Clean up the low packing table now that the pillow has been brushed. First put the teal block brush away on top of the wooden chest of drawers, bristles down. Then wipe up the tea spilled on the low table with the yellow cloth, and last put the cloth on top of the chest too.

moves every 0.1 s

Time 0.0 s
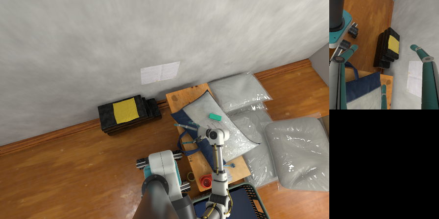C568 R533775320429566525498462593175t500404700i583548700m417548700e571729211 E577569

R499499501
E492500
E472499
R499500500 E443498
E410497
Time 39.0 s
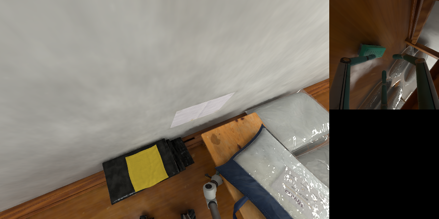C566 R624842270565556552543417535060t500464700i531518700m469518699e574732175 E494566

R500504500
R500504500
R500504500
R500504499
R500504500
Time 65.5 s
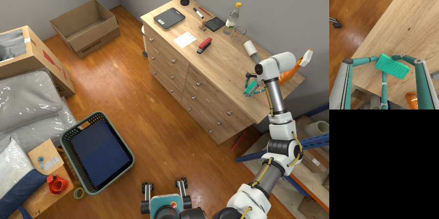C566 R627700372506599510565489575048t500473698i527517699m472517699e623661278 E494566

hold
hold
R498497498
hold
hold
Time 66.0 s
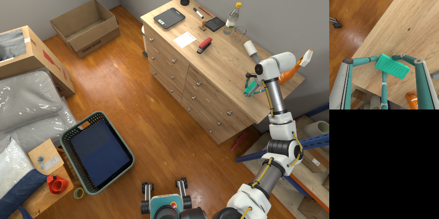C566 R627700372506599510565488575048t500473698i527517699m472517699e623661278 E494566

R498498498
hold
hold
hold
R499499498
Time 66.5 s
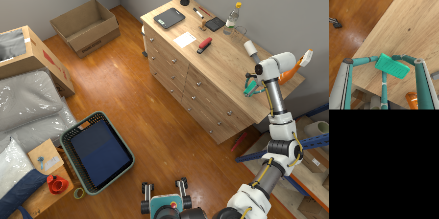C566 R627700372506599510565488575048t500473698i527517699m472517699e623661278 E494566

R499502498
R499504499
R499505499
R499505499i475494493
R499506498
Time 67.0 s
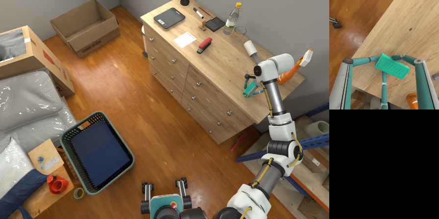C566 R627702372506599510565488575048t500473698i527517699m472517699e623662277 E494566

R499506498
R499506498
R499505499
R499505499500500500500
R499506499
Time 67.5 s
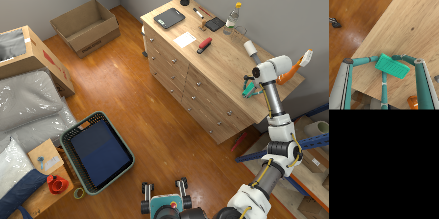C566 R627705372506599510565488575048t500473698i527517699m472517699e624663277 E494566

R499498499
hold
hold
R499498498
hold
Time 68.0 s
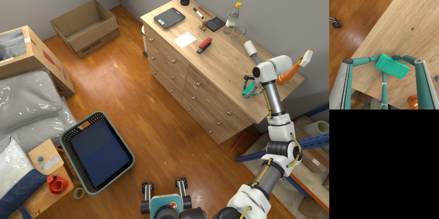C566 R627705372506599510565489575048t500473698i528517699m473517699e623663277 E494566

hold
Rt500504499i480494495m520494495
Rt500501500i492498499m508498499
Rt500499500i501500500m499500500
Rt500499500i501501500m499501500
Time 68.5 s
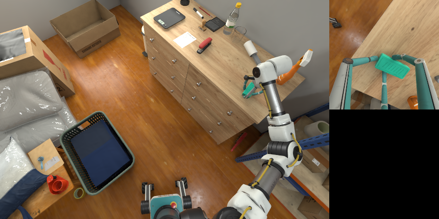C566 R627704372506599510565489575051t500472699i529518699m471518699e623663277 E494566

Rt500498500i501501500m499501500
Rt500498500i501501500m499501500
Rt500494500i504503500m496503500
Rt500488501i509505500m491505501
Rt500489501i507504500
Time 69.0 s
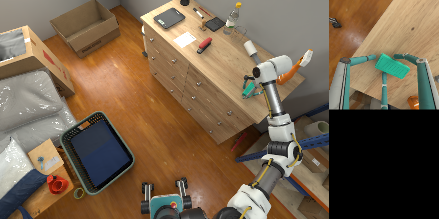C566 R627705372506599510565489575068t500462699i536522699m464522699e623663277 E494566

Rt500492500i504501500m496501500
Rt500497500
hold
R499497498t500497500i502501500m498501500
R498489497t500492500i507504500m493504500
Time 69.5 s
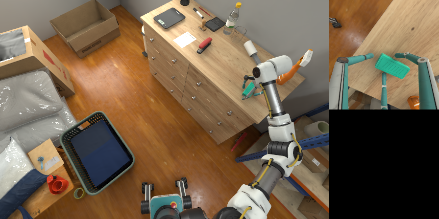C566 R627704372506599510565489575076t500455699i539522699m462522699e623663277 E494566

R497478495t500487500i511507500m488507500
R494470489502500499500t500485500i513508500m487508500
R490469481506500497500m491505500e518487480
R485472467511500495500e532490458
R479474454515500493500e541490439
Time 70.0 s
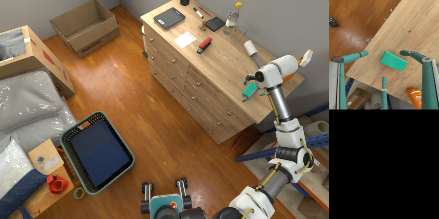C566 R624694366510598518565480573109t500439699i553531699m447530699e629660271 E494566

R474476445518500492500
R471477442519500492500
R472479444519499492500
R474480448517499493500
R479484459513499495500
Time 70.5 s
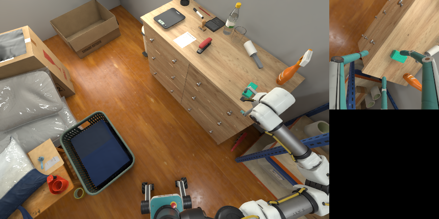C566 R614684345522587544560453564109t500439699i553531699m447530699e643653242 E494566

R484488471509500497500
R490493483505500499500
hold
hold
hold
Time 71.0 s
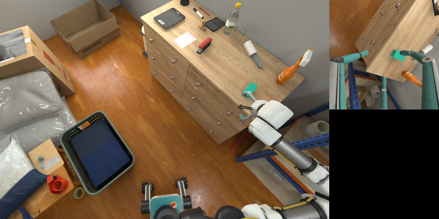C566 R611682340523584549559448561109t500439699i553531699m447530699e646648233 E494566

hold
hold
hold
hold
R499499500
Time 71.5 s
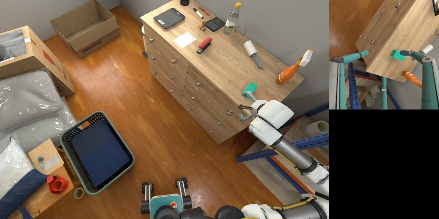C566 R611682340523584549560448561109t500439699i553531699m447530699e646648233 E494566

hold
hold
hold
R500498499
B500503504
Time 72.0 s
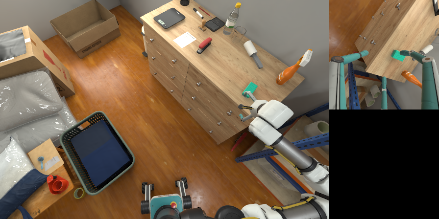C566 R611682340523584549560448561109t500439699i553531699m447530699e646649233 E494566

B499509513
B497517523
B496525533
R494496499 B495532542
R495497500500500499500 B494537551
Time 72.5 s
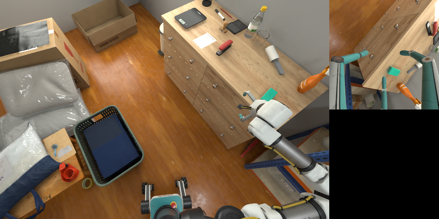C566 R609682340523584549560448561109t500439699i553531699m447530699e646649232 E494566

B493542559
B492547566
B490551572
B489554577
B488557581
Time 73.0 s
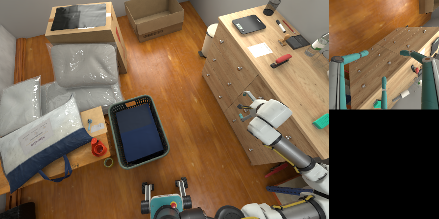C566 R610682340523584549559448561109t500439699i553531699m447530699e648649231 E494566

B488559583
B488560584
B489559583
B489558581
B489555578
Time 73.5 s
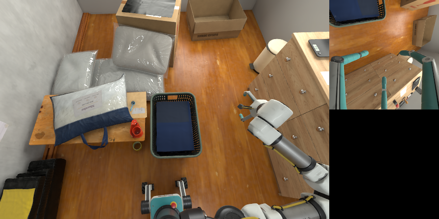C566 R611682340523584549559448562109t500439699i553531699m447530699e650649230 E494566

B489553574
B490549569
B492544562
B493539555
B495533547
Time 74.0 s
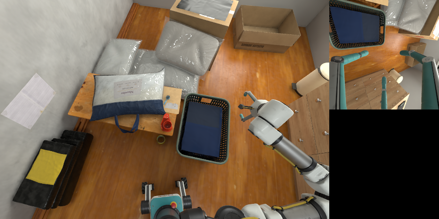C566 R612682340523584549559448561109t500439699i553531699m447530699e649649231 E494566

B496527537
B497519527
B498512517
B500505508
B503504507
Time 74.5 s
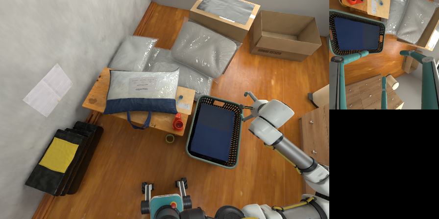C566 R613682340523584549559448561109t500439699i553531699m447530699e648648233 E494566

B507507514
B513513524
B519520534
B525525544
R495496499 B529530554
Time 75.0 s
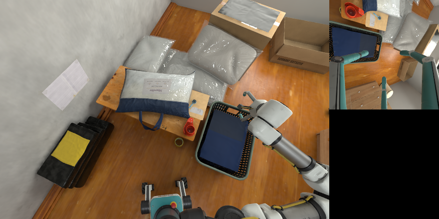C566 R609682340523584549559448561109t500439699i553531699m447530699e646649230 E494566

B533534562
B536537568
B538540574
B540543578
B542545581
